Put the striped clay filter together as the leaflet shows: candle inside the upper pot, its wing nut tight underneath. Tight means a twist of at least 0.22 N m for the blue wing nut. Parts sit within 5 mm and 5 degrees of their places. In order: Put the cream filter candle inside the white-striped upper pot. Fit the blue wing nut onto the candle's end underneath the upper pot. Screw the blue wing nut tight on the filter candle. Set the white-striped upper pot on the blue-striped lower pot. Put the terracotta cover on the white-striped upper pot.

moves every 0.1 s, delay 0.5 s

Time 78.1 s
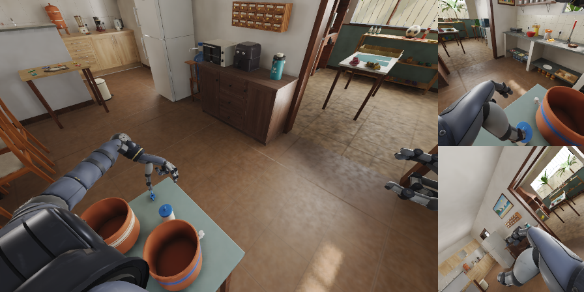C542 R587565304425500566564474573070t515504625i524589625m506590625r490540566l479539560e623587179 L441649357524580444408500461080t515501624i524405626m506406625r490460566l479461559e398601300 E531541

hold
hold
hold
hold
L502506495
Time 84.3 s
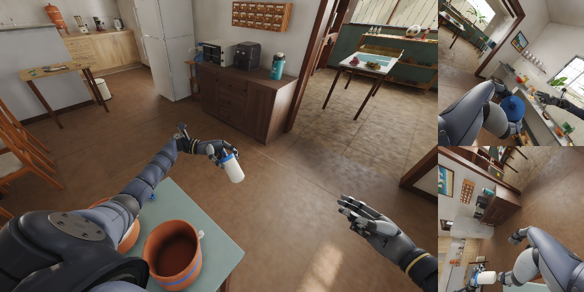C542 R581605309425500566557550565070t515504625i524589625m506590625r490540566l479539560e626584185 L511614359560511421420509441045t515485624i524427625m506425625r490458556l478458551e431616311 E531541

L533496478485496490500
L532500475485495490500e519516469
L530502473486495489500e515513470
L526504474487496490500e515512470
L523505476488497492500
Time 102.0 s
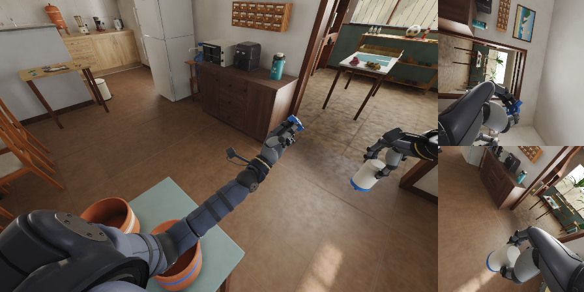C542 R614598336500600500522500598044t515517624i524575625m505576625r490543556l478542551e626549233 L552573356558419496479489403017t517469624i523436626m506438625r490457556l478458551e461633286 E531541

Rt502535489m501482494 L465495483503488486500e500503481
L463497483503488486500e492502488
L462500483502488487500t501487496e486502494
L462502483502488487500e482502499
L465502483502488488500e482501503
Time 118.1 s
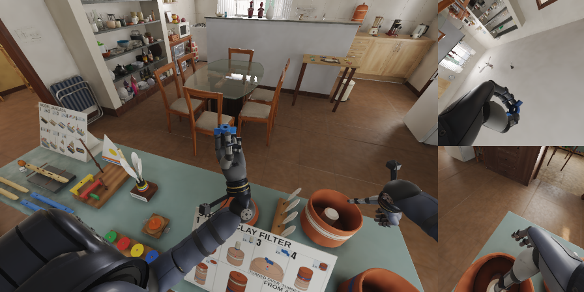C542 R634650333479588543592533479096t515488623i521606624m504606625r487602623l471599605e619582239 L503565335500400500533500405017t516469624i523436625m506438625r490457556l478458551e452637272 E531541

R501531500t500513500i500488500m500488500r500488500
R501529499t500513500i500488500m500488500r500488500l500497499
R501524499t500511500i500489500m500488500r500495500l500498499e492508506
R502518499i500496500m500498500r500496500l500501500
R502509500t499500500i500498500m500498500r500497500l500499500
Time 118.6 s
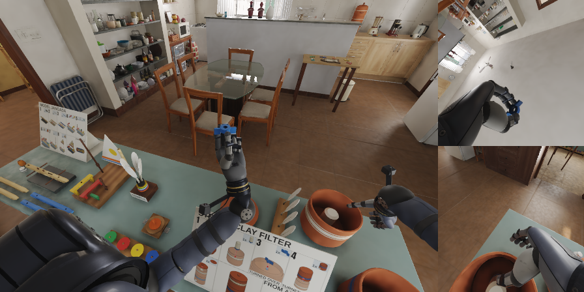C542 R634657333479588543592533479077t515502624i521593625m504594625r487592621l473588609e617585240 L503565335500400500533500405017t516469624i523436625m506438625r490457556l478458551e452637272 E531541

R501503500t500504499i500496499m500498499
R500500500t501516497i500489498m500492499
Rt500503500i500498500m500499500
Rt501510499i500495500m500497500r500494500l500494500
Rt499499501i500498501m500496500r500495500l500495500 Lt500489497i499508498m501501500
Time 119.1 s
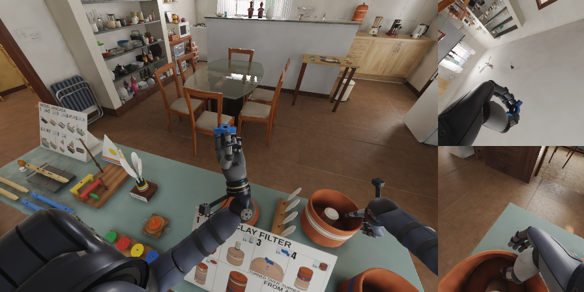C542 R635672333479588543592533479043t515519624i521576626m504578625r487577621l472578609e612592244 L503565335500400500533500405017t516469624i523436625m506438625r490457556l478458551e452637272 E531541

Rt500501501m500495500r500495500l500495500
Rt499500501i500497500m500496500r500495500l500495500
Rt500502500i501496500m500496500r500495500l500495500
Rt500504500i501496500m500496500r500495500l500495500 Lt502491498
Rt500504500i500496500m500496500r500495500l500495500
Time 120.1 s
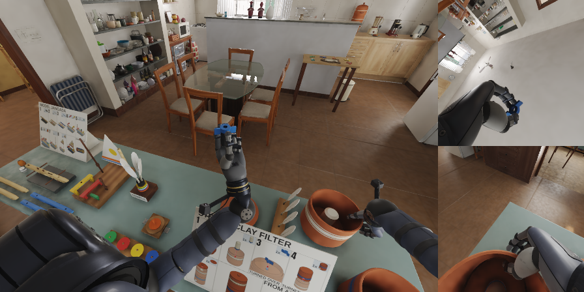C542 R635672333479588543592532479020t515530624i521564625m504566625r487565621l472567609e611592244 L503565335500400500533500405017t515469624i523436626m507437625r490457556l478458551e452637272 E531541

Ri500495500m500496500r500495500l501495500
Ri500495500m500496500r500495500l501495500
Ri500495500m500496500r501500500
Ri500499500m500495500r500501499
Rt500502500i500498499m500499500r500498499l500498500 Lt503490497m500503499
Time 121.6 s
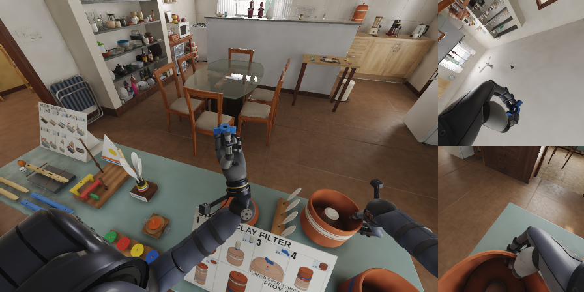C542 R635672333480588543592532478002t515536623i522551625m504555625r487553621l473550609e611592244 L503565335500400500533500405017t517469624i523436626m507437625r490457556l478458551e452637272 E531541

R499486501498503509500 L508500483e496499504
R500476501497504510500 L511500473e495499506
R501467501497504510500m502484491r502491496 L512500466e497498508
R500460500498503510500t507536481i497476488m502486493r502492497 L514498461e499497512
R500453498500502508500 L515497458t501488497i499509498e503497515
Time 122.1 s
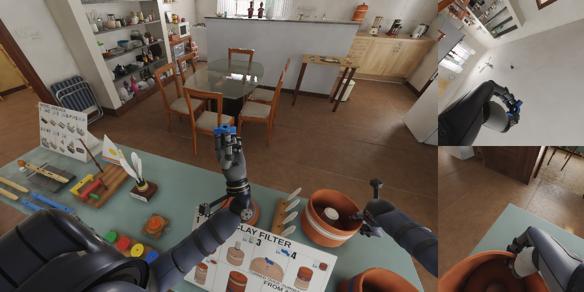C542 R635672333480588542592531478002t515536623i521551625m502555625r487553621l472550609e611591244 L503565334500400500533500406017t517469624i523436626m507437625r490457556l478458551e452637272 E531541

R501451498501501506500 L515496460t501487496i499510497m499504498e508498511
R501452498 L515494465t501486496e513500499
R499450498 L513488470
R497446498501499505500 L508483476t502489496i498509497m500502499
R494445498501498505500 L503481486t502491497i499508498m500501500
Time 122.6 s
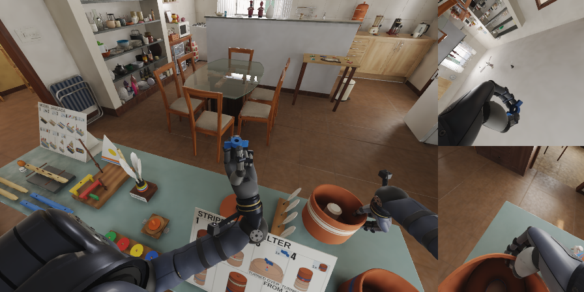C542 R634661333473589538587539470004t514536623i521552626m501558626r487554622l472550609e614584245 L511565318500400501533499405017t517469624i523436626m507437625r490457556l478458551e451636276 E531541

R490445498501497505500 L499483494
R487447497501496505500e508479495 L497490498
R484448497501495505500e507478496 L497496499m500502499
R482448497501494505500e505481497
R481448496501493506500e504481498
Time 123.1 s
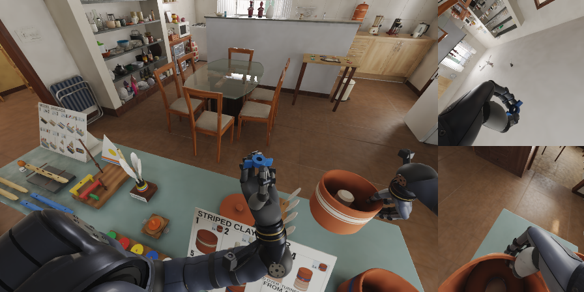C542 R634639333473589537587539470004t513537622i522552626m503559626r487556623l472550609e618576242 L518561303500400501533499405017t516469624i524436626m506438625r490457556l478458551e457636274 E531541

R480448496501492506500e503479499
R480449496501493505500e501481502
R479449497501493505500e500479503
R479450497500493505500e498479504
R479450497500493505500e497479505
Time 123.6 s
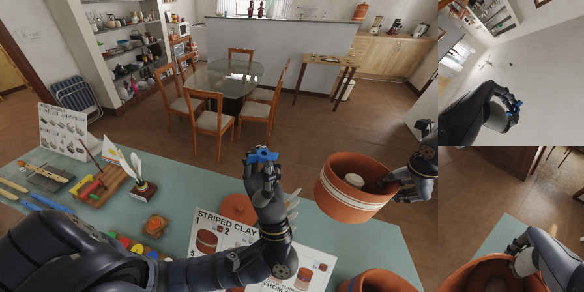C542 R627610332469589534589540478004t513537622i522552626m503559626r487556623l472550609e622563240 L519556302500400500533500405017t516469624i524436626m506437625r490457556l478458551e459636274 E531541

R480450496500493505500i497474486m501484492e496478506
R480450496500492505500e495479505
R478451496500492505500e493479508
R477450496500492505500e492472506
R477451496499492505500e491463501
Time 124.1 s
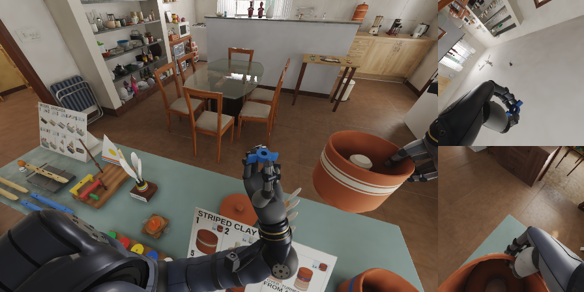C542 R616585331464589529591540490004t513537622i522552626m503559626r487556623l472550609e622552242 L519556302500400500533500405017t516469624i524436626m506437625r490457556l478458551e459636274 E531541

R476452496499492505500e489461500
R475452496499491505500e487462499
R473452495499490505500e485467502
R472453495499490505500e483469502
R471455495499490505500e481470503
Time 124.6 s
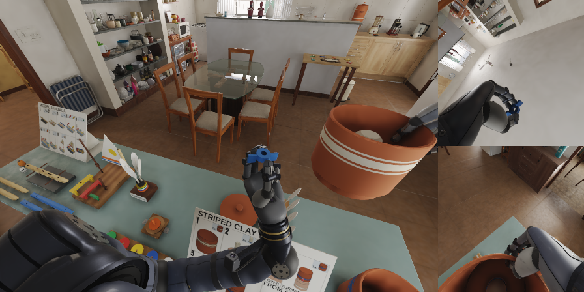C542 R606564330461589525592540503004t512537622i521552626m502558626r487556623l472550609e619542245 L519556302500400500533500405017t516469624i524436626m506437625r490457556l478458551e459636274 E531541

R470456495499490505500e479470503
R468457495498489505500e477473504
R467459495498488505500e475472503
R465462495498487505500t509534482e474476505
R463464495498487504500e473483509
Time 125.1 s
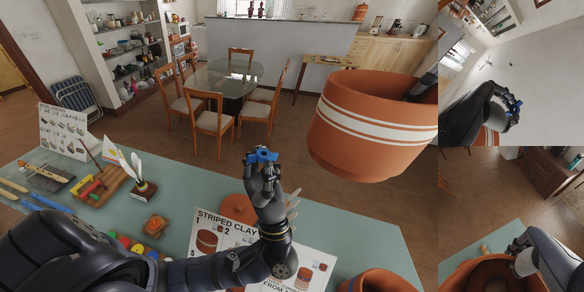C542 R590539329456588516589541520004t513537622i521552626m501558626r487556623l472550609e609519246 L519556302500400500533500405017t516469624i524436626m506437625r490457556l478458551e459636274 E531541

R460467495498486504500e471483508
R458471495497485505500e470483506
R456477495497484505500e472488508
R454483494497484504500e474493510
R454490494497484504500e478497512
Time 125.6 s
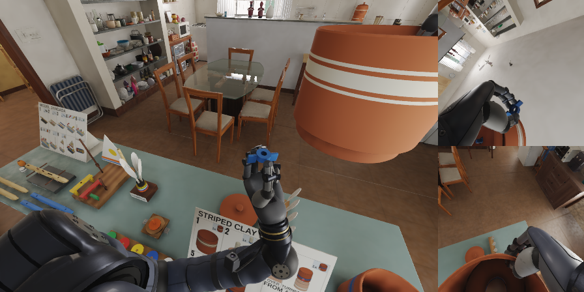C542 R572519327453588505582541540004t513537622i521552626m501558626r487556623l472550609e597505248 L519556302500400500533500405017t516469624i524436626m506437625r490457556l478458551e459636274 E531541

R454496495496484504500e480501513
R457503495496484503500e483504513
R461507495496486503500e485506512
R469506496496489503500e488506510
R479503497496492503500e490505508
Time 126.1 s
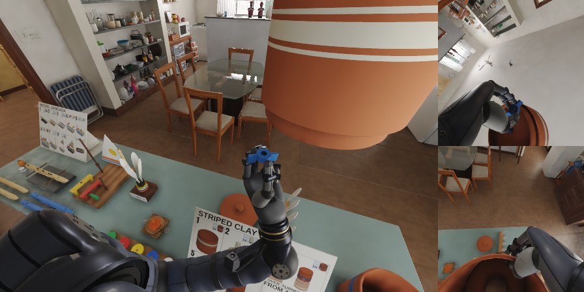C542 R551509325453588492568542560004t513536622i521552626m501558626r487555623l472550609e585499251 L519556302500400500533500405017t516469624i524436626m506437625r490457556l478458551e460636274 E531541

R490500497495496503500e493503505
Re496502503
hold
R502496498496500502500
hold
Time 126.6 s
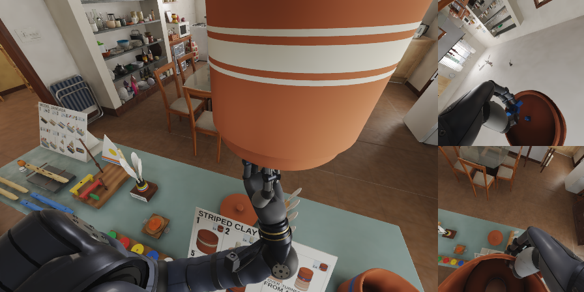C542 R527513322457588479548542577004t513537622i521552626m501558626r487555623l472550609e578500256 L519556302500400500533500405017t516469624i524436626m506437625r490457556l478458551e460636274 E531541

hold
hold
hold
L500499498
L500499497
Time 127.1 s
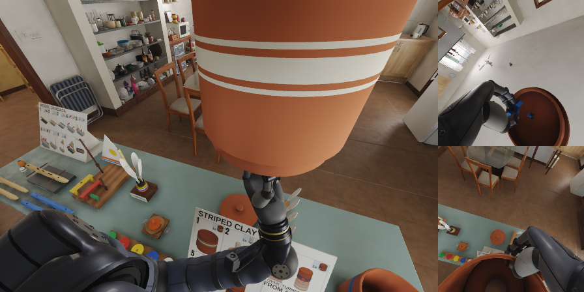C542 R526514322457588478546542578004t513536622i521552626m501558626r487555623l472550609e578500257 L519556302500400500533500405017t516469624i524436626m506437625r490457556l478458551e459636274 E531541

hold
Lt503491498i498509497
L499499498
R500496498t508534482m504483491
L499498498
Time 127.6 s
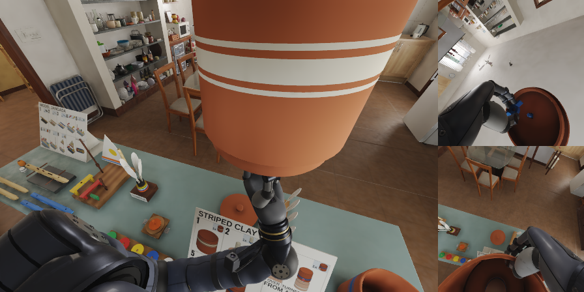C542 R526514322457588478546542578004t513536622i521552626m501558626r487555623l472550609e578500257 L519556302500400500533500405017t516469624i524436626m506437625r490457556l478458551e460636274 E531541

L499492497499500499500
Rm498487494r501491496 L499486495
Rm496488495l501498499 L499482494499500499500t501489497m501501500
L499482494498501498500
L499483495t501488497
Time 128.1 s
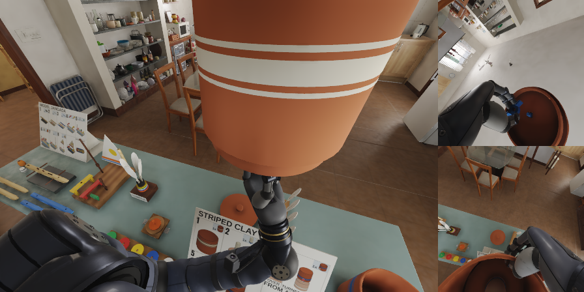C542 R526514322457588478546542578003t513537622i521552626m507557626r487556623l472550609e578500257 L518556302500400500533500405017t517470624i524437626m506438625r490457556l478458551e460636274 E531541

Rt509534482m500486493 L499484495499500499500m500502499
L499487497
L499491498
L499494499e504500506
L500496500e502499510
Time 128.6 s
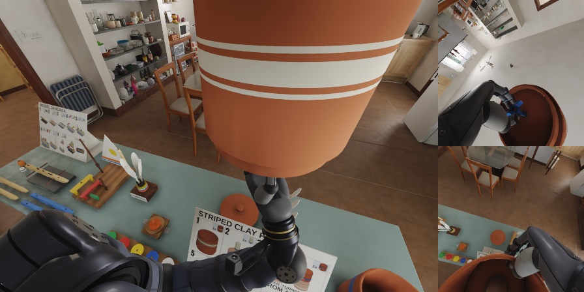C542 R526514322457588478546542578003t513537622i521552626m504558626r486556623l473549609e578500257 L518547300497400503532496405017t516469624i524437626m507437625r490457556l478458551e465636272 E531541

L499498499e500498511
L498499498e498498509
L498499497e499499505
L499499496e500500501
L500499496e501500500
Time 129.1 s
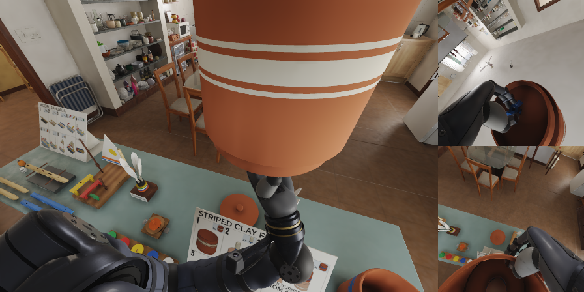C542 R526513322457588478546542578003t513537622i521552626m505558626r486556623l473549609e578500257 L518543300497400504532495405017t516469624i524437626m507437625r490457556l478458551e468635273 E531541

L501499497e502499500
L501499499
L501499501
L500499501
L499499500
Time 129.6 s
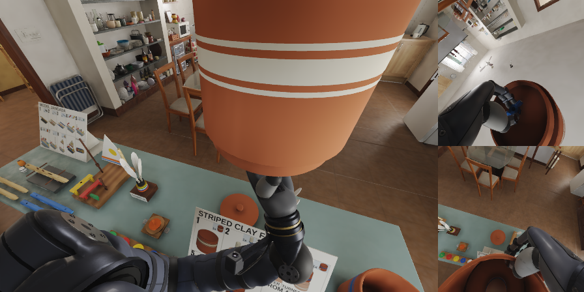C542 R526513322457587478546542578003t513537622i521552626m505558626r486556623l473549609e578500257 L518542299497400504532495405017t516469624i524436626m507437625r490457556l478458551e468635276 E531541

Rt510534482l501500500 L498498498
L499497497
hold
Lt503488496
hold
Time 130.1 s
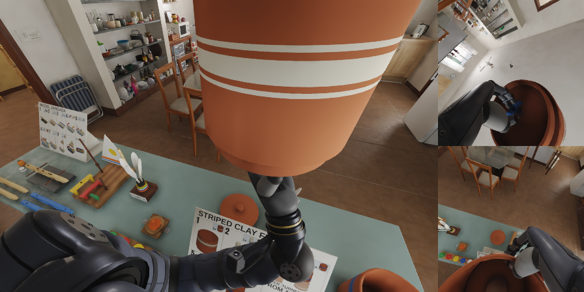C542 R526513322457588478546542578003t513537622i521552626m505558626r486556623l473549609e578500257 L518542300497400504532495405017t516469624i524437626m507437625r490457556l478458551e468635276 E531541

hold
L499497498
L499495498
Rr502490496l499500500 L499494498
L499494499500496500500e506498504
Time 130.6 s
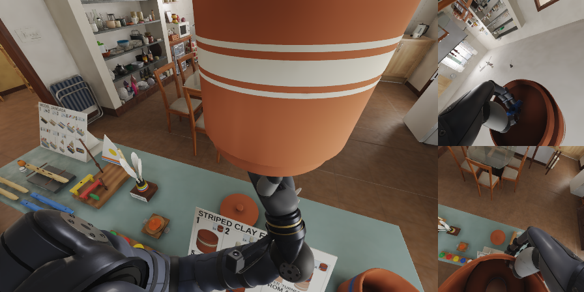C542 R525513322457588478546542578004t513536622i521552626m505558626r486556623l473549609e578500257 L518541300497400504532495405017t517469624i524436626m507437625r490457556l478458551e468635276 E531541

L499496499499477501500e515491522
L499498499499457502500e521485535
L500499500499448502500t501488497i498510497m500502500e520483533
L500499501498446502500t500487496i498511497e514484529
L499498499498446502500
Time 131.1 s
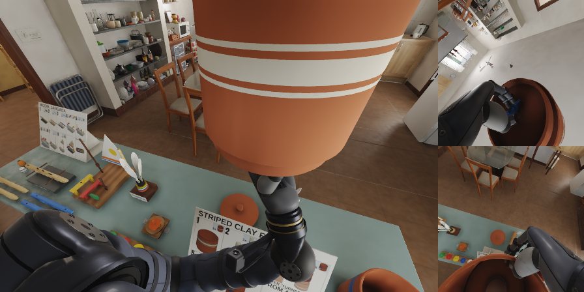C542 R526513322457588478546542578003t513537622i521552626m505558626r487556623l473549609e578500257 L518539300497400504534495406017t517469624i524436626m507437625r490457556l478458551e470634277 E531541

Rt510534482r502490495l501499500 L498498498499446502500t500486496e503495511
L497498497499446502500m500502499
L498499498499446502500e484495521
L499499498498446503500e468488539
L498499499498446502500e459487538
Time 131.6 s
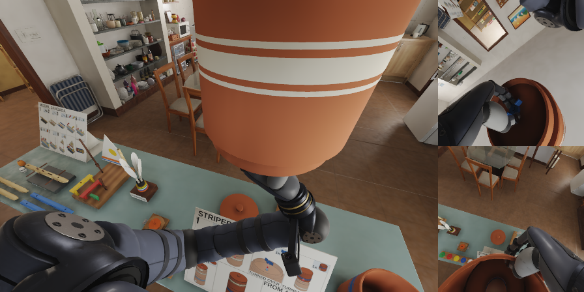C542 R525513322457587478546543578003t513537622i521552626m505557626r487556623l473549609e578500256 L517539300497400505596496472017t518469624i523436626m507438625r490457556l478458551e478627292 E531541

Rt510534482r501491496 L497499500499446502500
L498499498499446502500t499487496e463505498
L499499496499446502500
L499498495499446503500
L500499496498446503500
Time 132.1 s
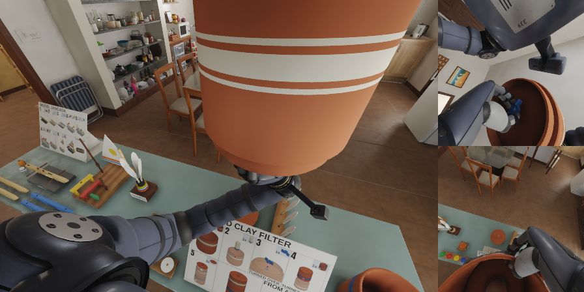C542 R525513322457587478546543578003t514536623i521552626m505557626r487556622l473549609e577500257 L517539300497400505574501567017t518469624i523436626m507438625r490457556l478458551e467623305 E531541

L500499497498446502500
L499499498499447502500
L499499498498450503500e478512461
L499501498498469502500
L499502497499489501500
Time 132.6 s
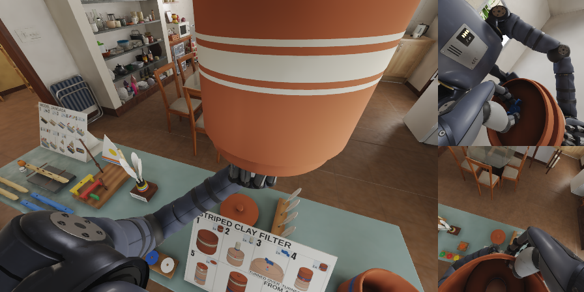C542 R526513322457587477546543578003t514536623i521552626m505557626r487556622l473549609e578500257 L517539300497400505480505598017t517469624i523436626m507438625r490457556l478458551e447628298 E531541

L500502498500499500500
hold
Rt507536481i497475487r502493497
Lt498486496i499510497
hold
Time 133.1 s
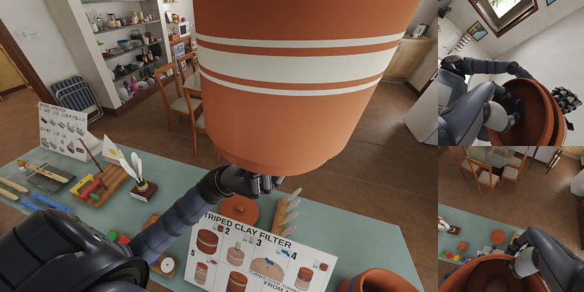C542 R525513322457587477546543578003t514536623i521552626m505557626r487556622l473549609e578500257 L517539300497400504422505563017t517469624i523436626m507438625r490457556l478458551e438633282 E531541

L499501496
L500502497t499487496
L500502497t499489497m500501500
Li499509497
Lt499490497
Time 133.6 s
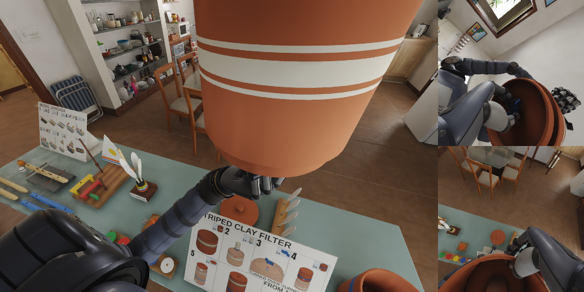C542 R525513322457587478546542578003t513537622i522552626m505558626r487556622l473549609e578500256 L517540300497400504423505563017t517469624i524436626m507438625r490457556l478458551e438633282 E531541

hold
L499501497t499493498i499506498
Lt500498500i499502500m500501500
Lt500501500i500499500m500499500
Lt500502500i500498500m500497500
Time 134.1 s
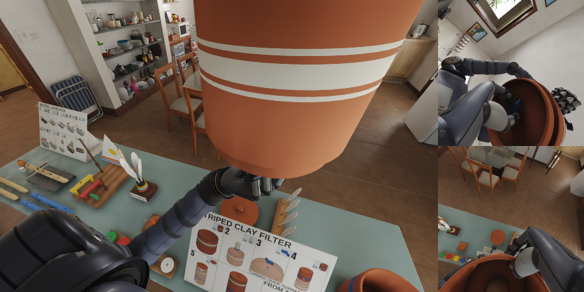C542 R525514322457587478546542578003t513537622i522552626m505558626r487557623l473549609e578500257 L517540300497400504423505563017t517469624i524437626m507438625r490457556l478458551e438633282 E531541

Lt500503500i500497500m500496500
Lt500504500i500495500m500495500
Lt499504500i500495500m500495500r500502503l500500503
Lr500501503l500501503
Lt499502500r500502507l501502506
Lt499501500i499500500r500500504l500501504
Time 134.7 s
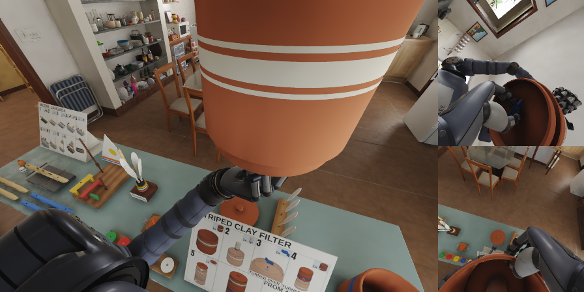C542 R526513322457587478546542578003t513537622i522552626m505558626r488557623l473549609e578500257 L517540299497400504423505563021t517471625i524435626m507436625r490457556l478458551e438633281 E531541

L500501498500501500500r500500504l500500503
L499507497500508500500r500500502l500500502
L499513497501517499500r500500502
L499510498501532498500
L499503500502545498500r500501501l500500501
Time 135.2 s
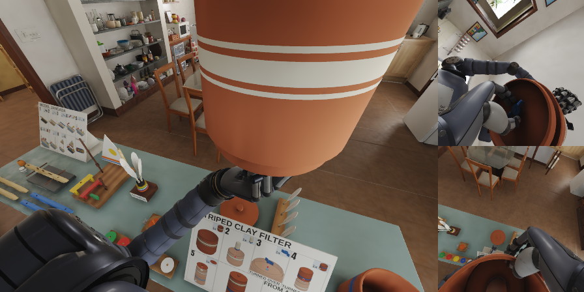C542 R525513322457588478546542578003t513537622i522552626m505558626r488557623l473549609e578500257 L517540299497400504423505563031t516476625i524430626m507430625r490459562l479460556e438633281 E531541

L499500501502551498500r500501501
L500500501502553497500
L500499500502553497500r500500501l501501501
L500498499502553497500r500500501
L500498499502552497500e535488517
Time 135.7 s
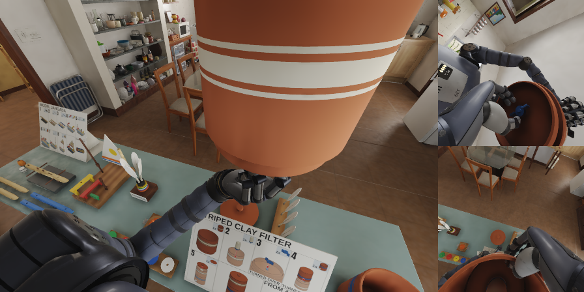C542 R525513322457588478546542578003t513537622i522552626m505558626r488557623l473549609e578500257 L517545299497400504459505591031t515476625i523430626m507430625r490459565l478460558e441631291 E531541

L501499499501552497500
L501499499501553498500
L501499499502553498500
L501499499502552497500e522494502
L502498498501549497500
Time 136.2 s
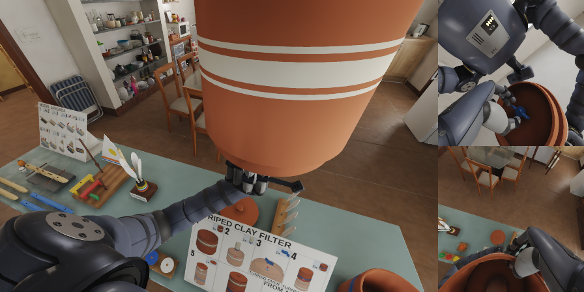C542 R525513322457588478546542578003t513537622i522552626m505558626r488557623l473549609e578500257 L516545300497400504555502584031t515476625i523430626m507430625r490460566l479461560e459624305 E531541

L501490498500536498500
L499484498500517499500
L498488498500487501500e499496506
L497495499499461502500e489499506
L497500499498449502500e482502503
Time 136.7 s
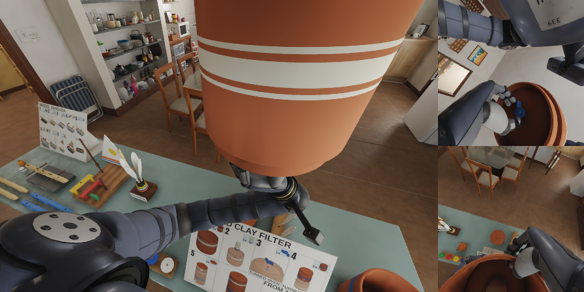C542 R526513322457588478546542578003t513537622i522552626m505558626r488557623l473549609e578500257 L517544301497400504600497501031t515476625i523430626m507430625r490460566l479461560e472621306 E531541

L498500499498448502500
L498500497499448503500i501500499
L498500496499448503500t499499500
L498499496499448502500t498499500e465508494
L499499496499448502500e463509490
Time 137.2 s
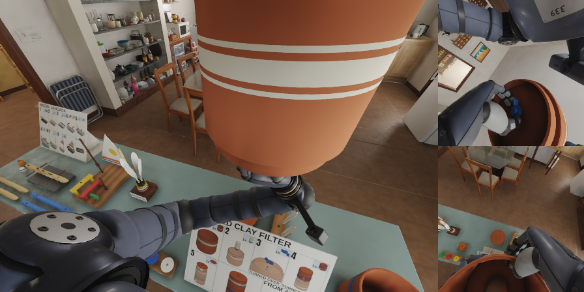C542 R525513322457587478546542578003t513537622i522552626m505558626r488557623l473549609e578500257 L517540301497400505594498533032t516477625i523430626m507430625r490460566l479461560e470620308 E531541

L499500496499449503500t498499499i500501500e462511483
L499500497499449503500e463512476
L499500496499448503500t498499499
L500501496499453502500
L500508496499478501500t497499500
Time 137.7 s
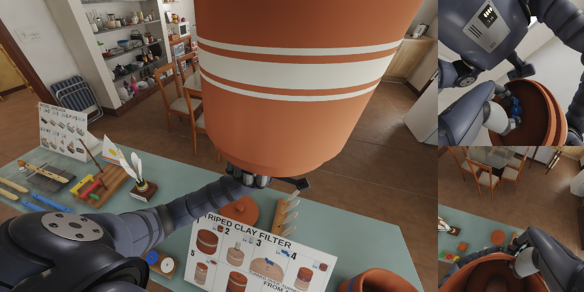C542 R525513322457587478546542578003t513537622i522552626m505558626r488557623l473549609e578500257 L516540300496400505524504597032t516476625i524430625m507430625r490460566l479461560e454624305 E531541

L500514497500507500500
L500511499501531499500
L500504502501546498500t500499500e524488533
L500500502502552498500t501500500e532486534
L500499501502553497500t502501500
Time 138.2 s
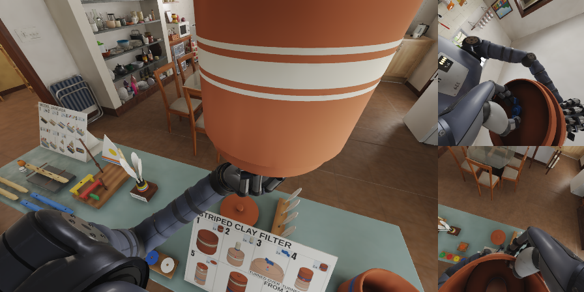C542 R525513322457587478546542578003t513537622i522552626m505558626r488557623l473549609e578500257 L516542299496400504448506585031t516477624i524431625m507430625r490460566l479461560e440630291 E531541

L500498499502553497500
L501498497502553497500
L501499498501553498500e534490509
L501499499501553498500
L501499500501553497500
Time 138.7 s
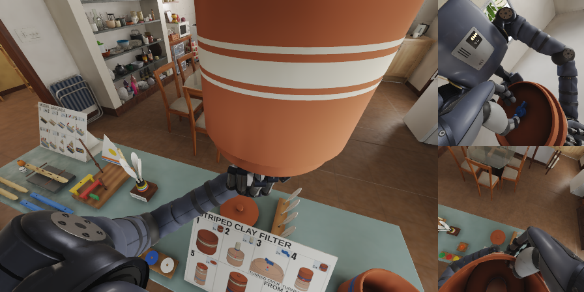C542 R526513322457587478546542578003t513537622i522552626m505558626r488557623l473549609e578500256 L516545300497400504515504599030t514476624i524431625m507430625r490460566l479461560e448626301 E531541

L501499499501553497500
L502499498502553497500e515496500
L501499497502553497500
L501499497501552498500
L501499497501552498500e497500501
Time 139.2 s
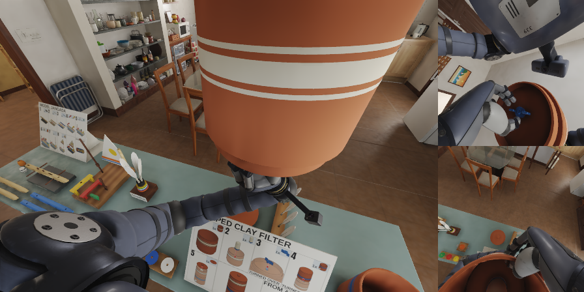C542 R525513322457588478546542578003t513537622i522552626m505558626r488557623l473549609e578500257 L517545301497400504595499531031t515477624i524431625m507430625r490460566l479461560e469620308 E531541

L501499497502552498500
L500498498502549498500
L499491498501536499500e491496509
L499485498500517499500
L499488499500487501500
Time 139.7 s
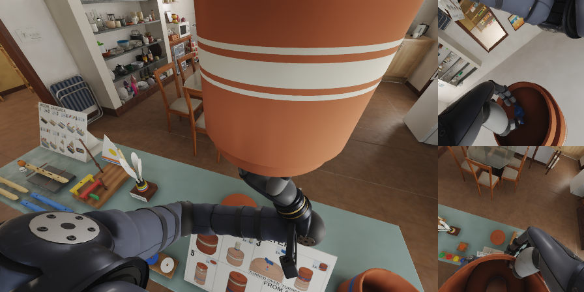C542 R525513322457588478546542578003t513537622i522552626m505558626r488557623l473549609e578500257 L518545300497400504577495436031t515477624i524431625m507430625r490460566l479461560e473619308 E531541

L499495500499462502500
L499499500499451502500e512499496
L499500499499449502500
L498500499499449502500i500499501e502498501
L497500499498450502500
